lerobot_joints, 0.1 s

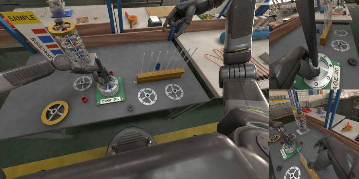R joints 72 46 -20 84 97 -99 16, 509 -257 326, -30 51 -80, 87 50 -1, 35, tips 15 12 124, 15 82 126, 6 44 74, -10 40 66, -21 39 59. L joints 90 49 -97 100 117 -41 -6, 458 81 92, -37 -34 -87, -65 76 -2, 20, tips 15 -22 124, 15 -68 126, 7 -45 63, -11 -43 56, -22 -42 51. Torso joints 212. Base. Head -11 53. Camera 124 -14 541, 48 -11 -87, -19 -98 2
{"right_j1.pos": 72.3, "right_j2.pos": 45.9, "right_j3.pos": -19.9, "right_j4.pos": 84.1, "right_j5.pos": 97.4, "right_j6.pos": -99.1, "right_j7.pos": 15.9, "right_grip.pos": 37, "right_thumb_x.pos": 14.9, "right_thumb_y.pos": 12.2, "right_thumb_z.pos": 124.5, "right_index_x.pos": 14.9, "right_index_y.pos": 81.5, "right_index_z.pos": 125.7, "right_middle_x.pos": 6.3, "right_middle_y.pos": 43.5, "right_middle_z.pos": 74.2, "right_ring_x.pos": -9.9, "right_ring_y.pos": 40.0, "right_ring_z.pos": 66.1, "right_little_x.pos": -21.5, "right_little_y.pos": 39.2, "right_little_z.pos": 59.4, "left_j1.pos": 90.0, "left_j2.pos": 48.9, "left_j3.pos": -97.4, "left_j4.pos": 100.2, "left_j5.pos": 117.4, "left_j6.pos": -40.7, "left_j7.pos": -6.0, "left_grip.pos": 21, "left_thumb_x.pos": 15.2, "left_thumb_y.pos": -21.6, "left_thumb_z.pos": 124.4, "left_index_x.pos": 14.9, "left_index_y.pos": -67.6, "left_index_z.pos": 125.6, "left_middle_x.pos": 6.6, "left_middle_y.pos": -45.0, "left_middle_z.pos": 62.8, "left_ring_x.pos": -10.5, "left_ring_y.pos": -43.2, "left_ring_z.pos": 55.7, "left_little_x.pos": -21.7, "left_little_y.pos": -41.5, "left_little_z.pos": 51.2, "t1.pos": 212.2, "forward.pos": 0.0, "left.pos": 0.0, "turn_left.pos": 0.0, "pan.pos": -10.9, "tilt.pos": 53.3}

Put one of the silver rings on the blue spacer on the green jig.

{"right_j1.pos": 70.5, "right_j2.pos": 45.2, "right_j3.pos": -20.5, "right_j4.pos": 75.4, "right_j5.pos": 94.6, "right_j6.pos": -96.4, "right_j7.pos": 10.9, "right_grip.pos": 37, "right_thumb_x.pos": 15.0, "right_thumb_y.pos": 11.7, "right_thumb_z.pos": 124.5, "right_index_x.pos": 14.9, "right_index_y.pos": 81.8, "right_index_z.pos": 125.7, "right_middle_x.pos": 6.3, "right_middle_y.pos": 43.5, "right_middle_z.pos": 74.3, "right_ring_x.pos": -10.0, "right_ring_y.pos": 39.9, "right_ring_z.pos": 65.6, "right_little_x.pos": -20.9, "right_little_y.pos": 39.2, "right_little_z.pos": 59.0, "left_j1.pos": 90.2, "left_j2.pos": 49.0, "left_j3.pos": -97.3, "left_j4.pos": 100.3, "left_j5.pos": 117.4, "left_j6.pos": -40.8, "left_j7.pos": -5.8, "left_grip.pos": 24, "left_thumb_x.pos": 14.7, "left_thumb_y.pos": -18.1, "left_thumb_z.pos": 124.4, "left_index_x.pos": 15.4, "left_index_y.pos": -72.1, "left_index_z.pos": 125.6, "left_middle_x.pos": 6.6, "left_middle_y.pos": -44.5, "left_middle_z.pos": 63.1, "left_ring_x.pos": -10.3, "left_ring_y.pos": -42.8, "left_ring_z.pos": 55.6, "left_little_x.pos": -21.2, "left_little_y.pos": -41.5, "left_little_z.pos": 51.3, "t1.pos": 212.3, "forward.pos": 0.0, "left.pos": 0.1, "turn_left.pos": 0.0, "pan.pos": -10.9, "tilt.pos": 53.3}
